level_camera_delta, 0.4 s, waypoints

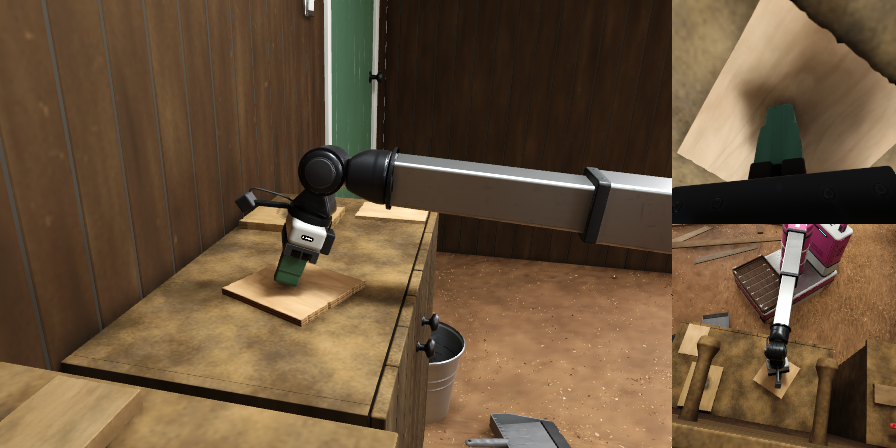R -79 357 761, -35 94 -4, -13 0 99, 0. Camera 387, 0 33 94, 100 0 0

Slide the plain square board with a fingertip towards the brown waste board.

R484504442500500500501
